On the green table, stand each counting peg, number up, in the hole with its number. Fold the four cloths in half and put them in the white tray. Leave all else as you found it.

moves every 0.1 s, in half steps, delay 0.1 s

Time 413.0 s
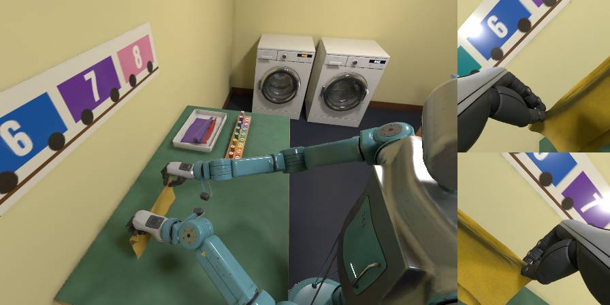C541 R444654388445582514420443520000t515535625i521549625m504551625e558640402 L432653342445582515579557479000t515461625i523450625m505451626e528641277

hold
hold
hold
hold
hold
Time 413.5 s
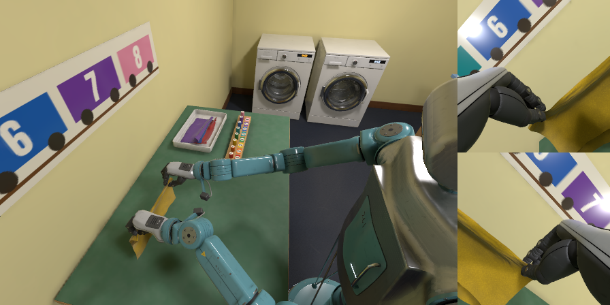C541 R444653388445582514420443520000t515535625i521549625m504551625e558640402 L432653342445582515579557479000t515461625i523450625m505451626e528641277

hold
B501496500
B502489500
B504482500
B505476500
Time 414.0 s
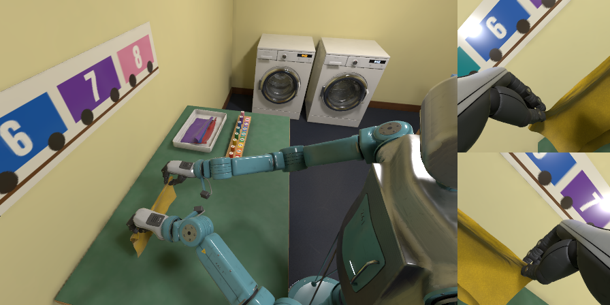C541 R444653393445582515420443520000t515535625i521549625m504551625e558640407 L432653346445582515579557479000t515461625i523450625m505451626e528641281

B506471500
B508465501
B509460501
B510454500
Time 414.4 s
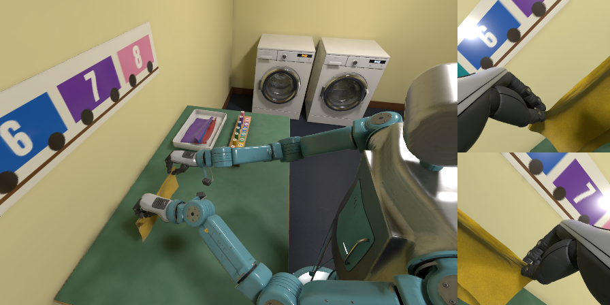C541 R445653405445582514420443520000t515535625i521549625m504551625e558640417 L432653358445582515579557480000t515461625i523450625m505451626e528641292

B511450500
B512446501
B512442501
B513438501
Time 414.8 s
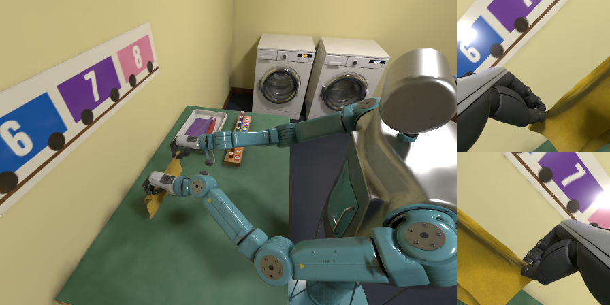C541 R445653429445582514420443520000t515535625i521549625m504551625e559640440 L433653382445582515579557480000t515461625i523450625m505451626e529641314

B514435500
B514434500
B515433501
B515431501
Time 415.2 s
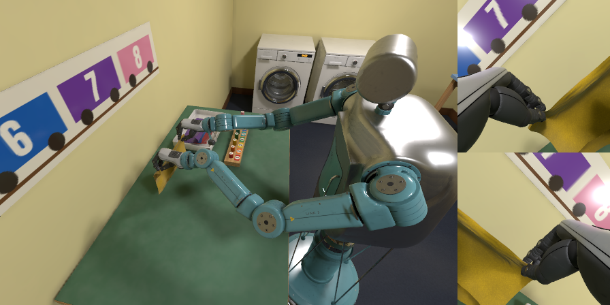C541 R446653462445582514420443520000t515535625i521549625m504551625e560640477 L434653415445582514579557480000t515461625i523450625m505451626e530641351

B515431501
B515431500
B515432500
B514434501
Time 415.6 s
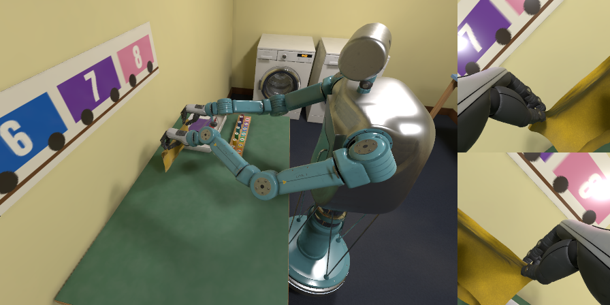C541 R447653490445582514420443520000t515535625i521549625m504551625e560640501 L435653443445582514579557480000t515461625i523450625m505451626e531641375

B514436501
B513438501
B513441501
B512445500
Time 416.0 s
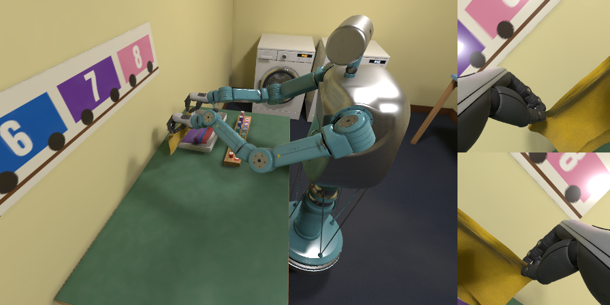C541 R447654522445582514420443519000t515535625i521549625m504551625e561640537 L435653475444582514580557480000t515461625i523450625m505451626e532641411

B511450500
B510454500
B509459501
B507464501
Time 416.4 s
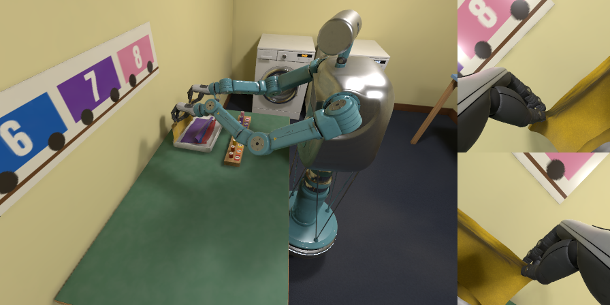C541 R448654541445582514420443519000t515535625i521549625m504551625e561640554 L436653494444582514580557480000t515461625i523450625m505451626e532641428

B506470500
B505476500
B504483500
B503489500
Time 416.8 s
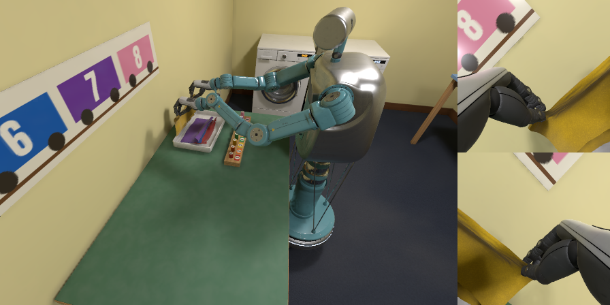C541 R448654554445582514420443519000t515535625i521549625m504551625e562640568 L436653507444582514580557480000t515461625i523450625m505451626e532641442

B501495500
hold
hold
hold
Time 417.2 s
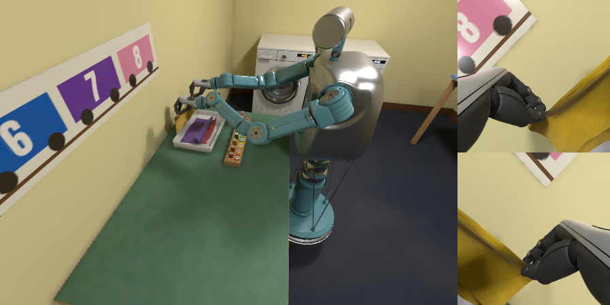C541 R448653555445582514420443519000t515535625i521549625m504551625e562640571 L436653509444582514580557480000t515461625i523450625m505451626e532641445

hold
hold
hold
hold
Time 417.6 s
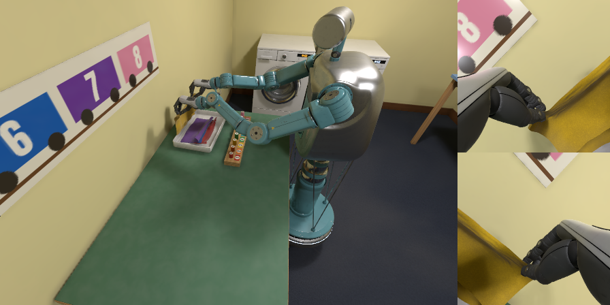C541 R448653555445582514420443519000t515535625i521549625m504551625e562640571 L436653508444582514580557480000t515461625i523450625m505451626e532641445

hold
hold
hold
hold
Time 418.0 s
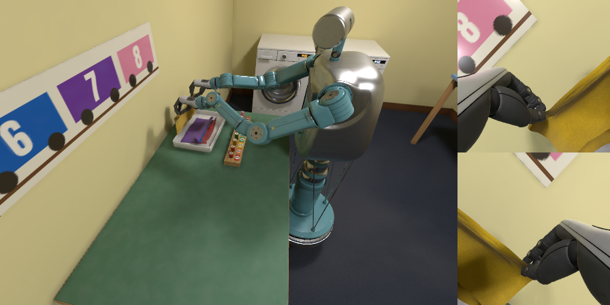C541 R448654555445582514420443519000t515535625i521549625m504551625e562640571 L436653509444582514580557480000t515461625i523450625m505451626e532641445

hold
hold
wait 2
R504500500 L504500500499500498500
R510498501499500498500 L510500501
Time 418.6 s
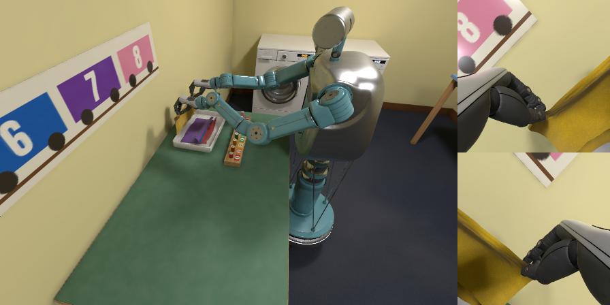C541 R448654555445582514420443519000t515535625i521549625m504551625e562640571 L436653509444582514580557480000t515461625i523450625m505451626e532641445

R519498500499500494500 L519498500499500494500
R526498500498500489500 L526496500499500491500
R533496501498500489500 L533496501498500489500
R536494501497500488500 L538498500495500489500
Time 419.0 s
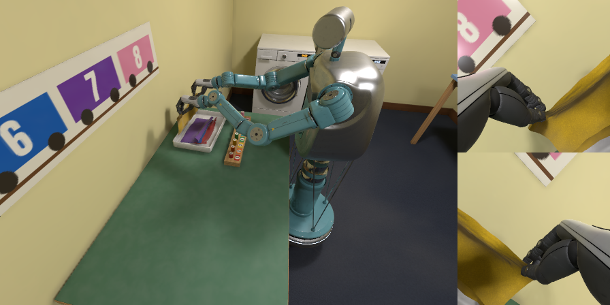C541 R452653556448584513418446520000t515535625i521549625m504551625e563640573 L440653509448584513582554480000t515461625i523450626m505451626e533642444

R539494502497500488500 L539496502497500488500
R539496502497500488500 L539496502496500486500
R539496502497502488500 L540498501496500486500
R538496500497502488500 L540498501497500488500
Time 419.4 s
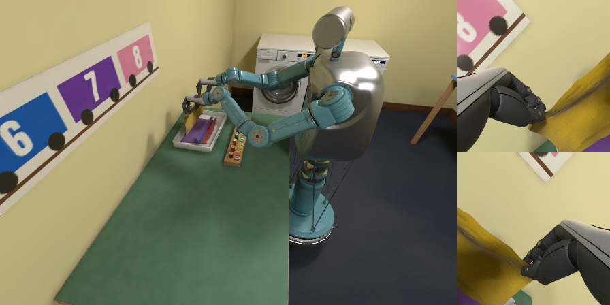C541 R460652556455589511414454521000t515535625i521549625m504551625e566642577 L449652509456589511586546478000t515461625i523450626m505451626e534644443

R538496500497500488500 L538496500497500488500
R539496502496500486500 L538496500496500486500
R539496502496500486500 L539498502496500486500e498498497
R538498500497500488500 L539502502497500488500e494494490
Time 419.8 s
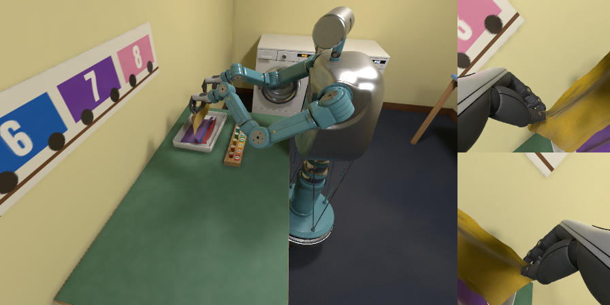C541 R470651556465593509410464522000t515535625i521549625m504551625e568643581 L459652509465593509591536477000t515461625i523450626m505451626e535645443

R537504499497502488500 L537508499497500488500e492492486
R534512498496502486500 L534514498496500486500e496496490
R528520497496500486500 L530522496496500486500
R526526496496500486500e507502507 L525528494497500488500
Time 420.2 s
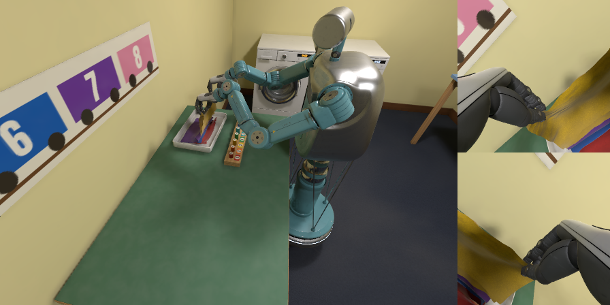C541 R478653556474596507407473524000t515535625i521549625m504551625e570644582 L467654509474596507594527477000t515461625i523450626m505451626e534645440

R523526495497500488500 L520526495497500488500
R518522496496500490500 L518522496496500490500
R512518497499500494500 L514518496499502494500
R506510499500500496500 L508512498500500496500
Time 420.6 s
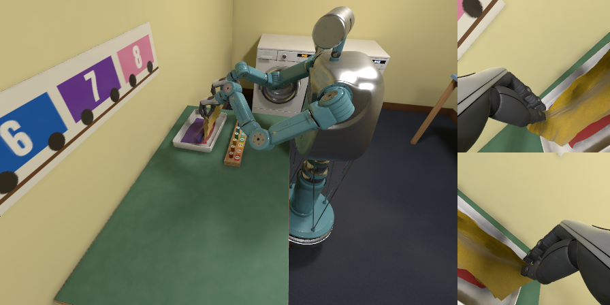C541 R483659555482598504405481524000t515535625i521549625m504551625e572645583 L472660508482598505595519476000t515461625i523450626m505451626e535647440

R503504498
hold
R500500500 L500500500
hold
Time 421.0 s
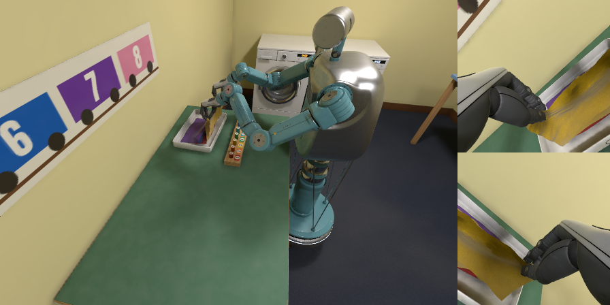C541 R484659554483598504405483524000t515535625i521549625m504551625e572645583 L472661507483598505596517476000t515461625i523450626m505451626e536647440

hold
hold
hold
hold
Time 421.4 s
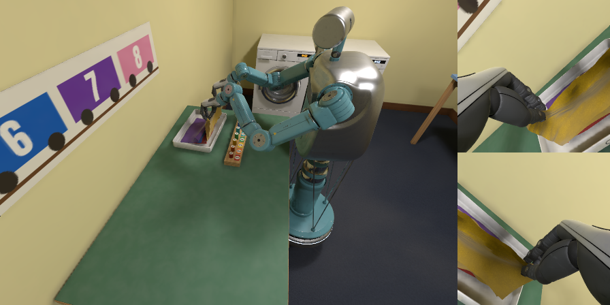C541 R484659554483598505405483524000t515535625i521549625m504551625e572645583 L472661507483598505596517476000t515461625i523450626m505451626e536647440

hold
hold
hold
R500502500 L500502500
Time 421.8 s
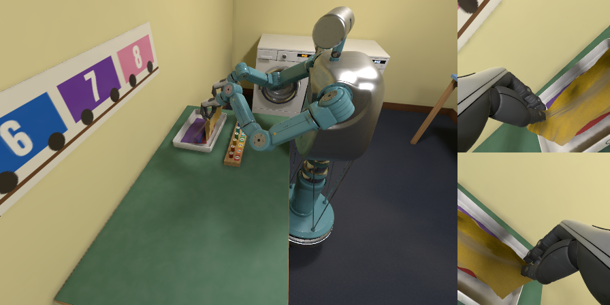C541 R484659554483598505405483524000t515535625i521549625m504551625e572645583 L472661507483598505596517476000t515461625i523450626m505451626e536647440

R500504500 L500504500
R500508500 L500508500
R498512501 L500510500
R498516501 L500514500498502501500
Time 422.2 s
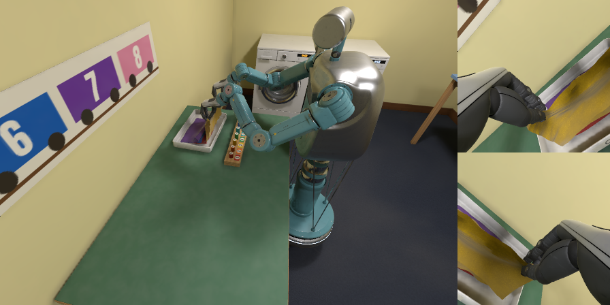C541 R484660554483598505405483524000t515535625i521549625m504551625e572645583 L472662507483598505596517476000t515461625i523450626m505451626e536647440

R500518500 L500516500
R500518500 L500516500500500500500
R496518500 L497516499
R492516502 L494514501
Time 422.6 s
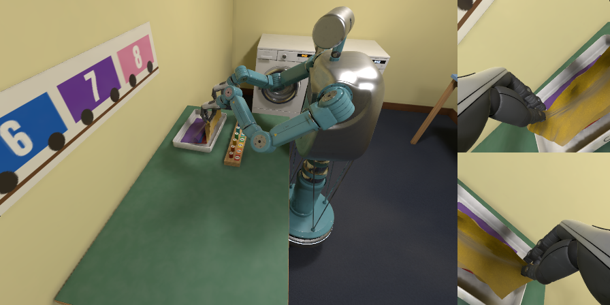C541 R483664554483599505405483524000t515535625i521549625m504551625e573647582 L472665507483598504595517475000t515461625i523450626m505451626e537649439

R489514502 L489512502
R488512503 L488508503
R486510504 L488506503
R486510504 L488506503
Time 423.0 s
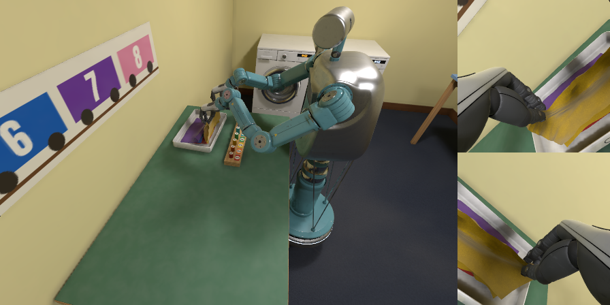C541 R481667555483599504405483524000t515535625i521549625m504551625e573647582 L470668508483598504595517475000t515461625i523450626m505451626e537649440

R488508503 L489504502
L492504502
R497502502
L498500501
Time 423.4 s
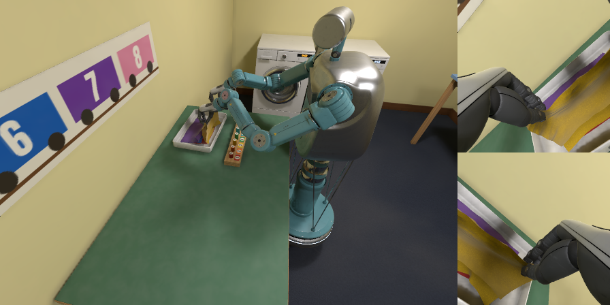C541 R479669555483599505405483524000t515535625i521549625m504551625e572647581 L468669508483598504595517476000t515461625i523450626m505451626e537648441

hold
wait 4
R502502499 L502502499
R503502498 L503502498
R506504499 L507504496
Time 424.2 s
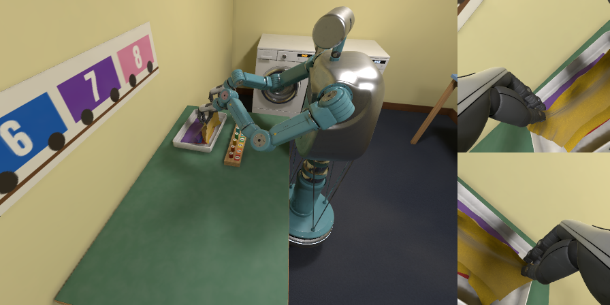C541 R479669555483598504405483524000t515535625i521549625m504551625e572647581 L468669508483598504595518475000t515461625i523450626m505451626e537648441

R508506498 L508504498
R511508498 L506508499
R511510498 L502514499
R506512499500498500500 L494514501
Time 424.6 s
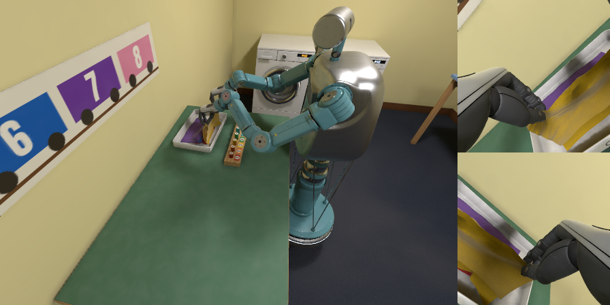C541 R481670555483598504405483524000t515535625i521549625m504551625e574649581 L470670508483598504595518475000t515461625i523450626m505451626e538649440

R500514500 L488510503
R494514501 L486506504
R490512504 L486506504
R488508503 L484506505
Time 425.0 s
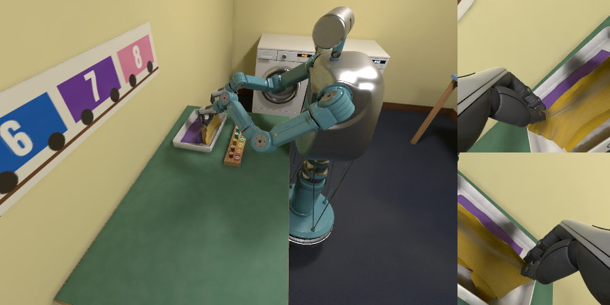C541 R480673555483598504404483524000t515535625i521549625m504551625e574649581 L467672508483598504595517475000t515461625i523450626m505451626e537649441

R486508504 L484506505
R486508504 L483506503
R486508504 L483506503
R485506502 L485506502
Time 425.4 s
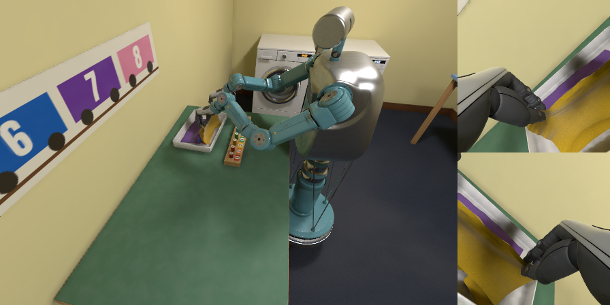C541 R477675556483598504404483524000t515535625i521549625m504551625e573649580 L464674509483598504595517475000t515461625i523450626m505451626e536647443

R486508504 L486508504
R488508503 L486508504
R488510503 L486508504
R486508504 L486508504
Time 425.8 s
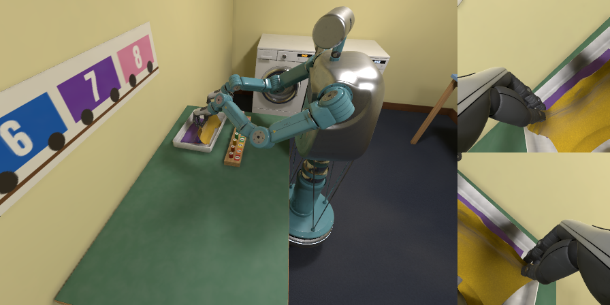C541 R475677556483599504404483524000t515535625i521549625m504551625e572648579 L461675510483598504595517475000t515461625i523450626m505451626e536646445

R486508504 L485510502
R488508503 L486510504
R488508503 L486508504
R488508503 L486508504
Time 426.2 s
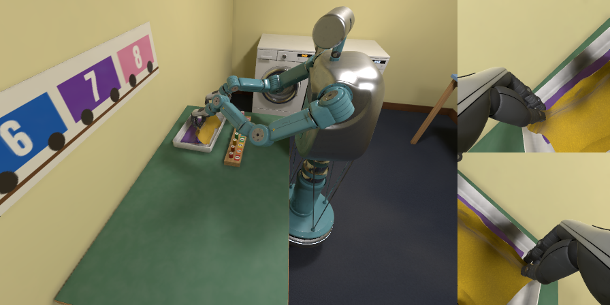C541 R472679557483599504404483524000t515535625i521549625m504551625e570647577 L458677511483598504595517476000t515461625i523450626m505451626e535645447

R488510503 L488510503
R488512503 L488512503
R490512504 L489514502
R490512504 L489514502
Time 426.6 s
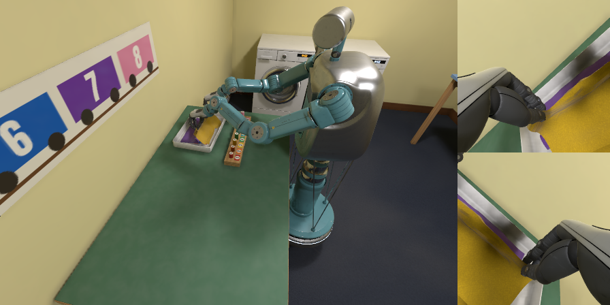C541 R469681558483598504404483524000t515535625i521549625m504551625e569647576 L455679511483598504595517476000t515461625i523450626m505451626e535643449

R490512504 L490512504
R490510504 L490510504
R492510502 L491510501
R493506500 L494508501
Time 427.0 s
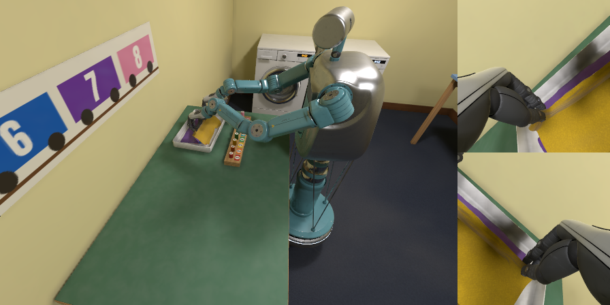C541 R467683558483599504404483524000t515535625i521549625m504551625e568646574 L453682512483598504595517475000t515461625i523450626m505451626e535642451

hold
L498502501
R501502502
L500500500
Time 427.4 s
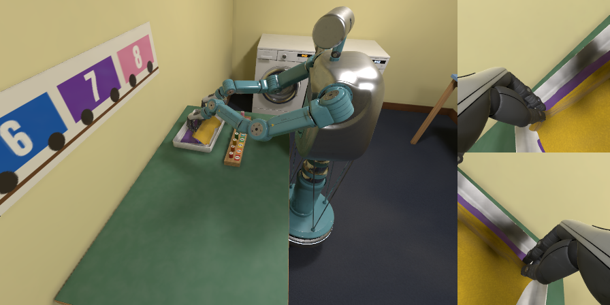C541 R466684558483598504404483523000t515535625i521549625m504551625e567646574 L452683512483598504595518476000t515461625i523450626m505451626e534641452

hold
hold
L500502500
R498502501 L498504501
R496506500 L496506500
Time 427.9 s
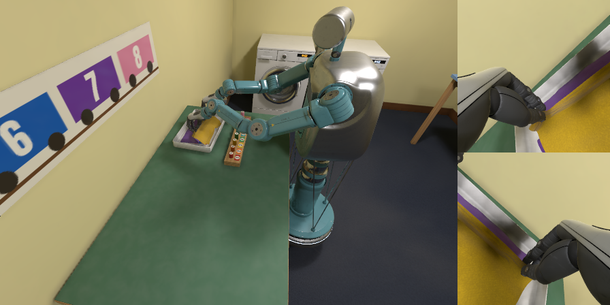C541 R466684559483598504404483524000t515535625i521549625m504551625e567646574 L452683512483598504595518476000t515461625i523450626m505451626e534641452

R496508500498502501500 L494508501
R494510501 L494512501
R495512503 L492514502
R497512502 L492516502
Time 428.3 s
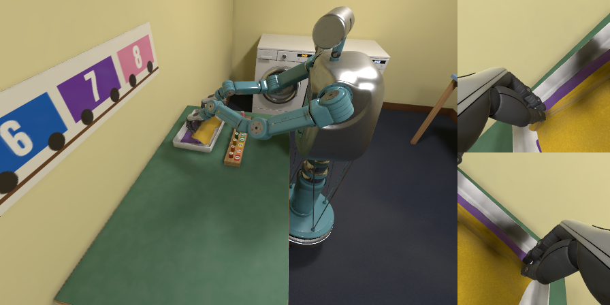C541 R465686559483598504405482525000t515535625i521549625m504551625e567646573 L451685513483598504595517475000t515461625i523450626m505451626e534641453

R496512500 L492514502e493486507
R496514500 L494516501e493486504
R497512499 L495516499e494488506
R498512501 L497514502e498492508
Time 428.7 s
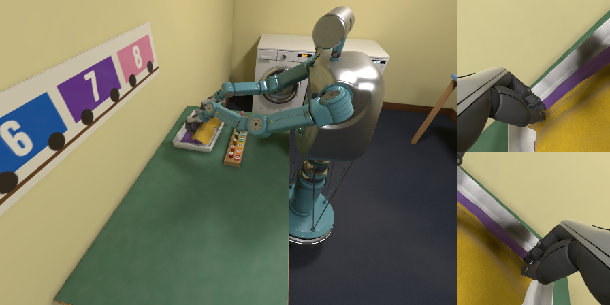C541 R464689559483598504405482525000t515535625i521549625m504551625e566646572 L449689513483598504595518476000t515461625i523450626m505451626e534638455

R498510501 L497512502e497492507
R498506501 L497510499e496494505
R498504501 Le497494502
L500502500
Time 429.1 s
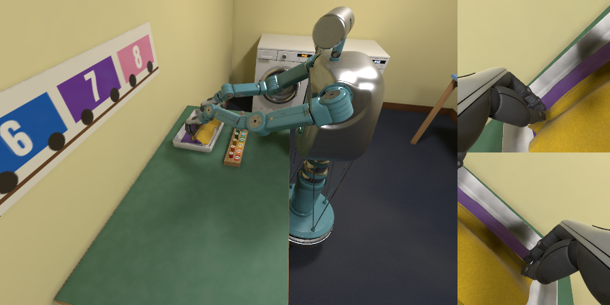C541 R464691559483598504405482525000t515535625i521549625m504551625e566646571 L448691513483598504595518476000t515461625i523450626m505451626e533636456

hold
hold
hold
hold
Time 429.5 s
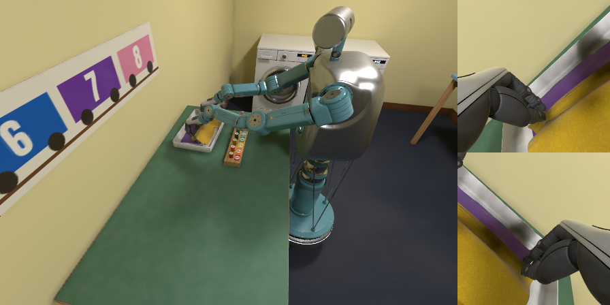C541 R464691559483598504405482525000t515535625i521549625m504551625e566646571 L448692513483598504595518476000t515461625i523450626m505451626e533636457

L502500499
R503500501
R506500499 L505502497e494502487
R510502496 L510502496e493506481
R511502498 L512502497
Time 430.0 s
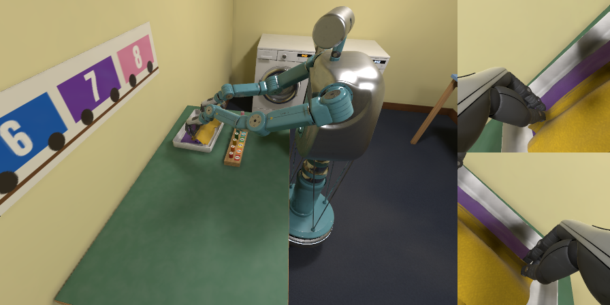C541 R465691559483598504405482525000t515535625i521549625m504551625e567646571 L449692513483598504595518476000t515461625i523450626m505451626e533636455

R511502498502500499500 L512504497
R512502497 L512502497
R514502496 L511502495501498497500
R512502497 L511504495
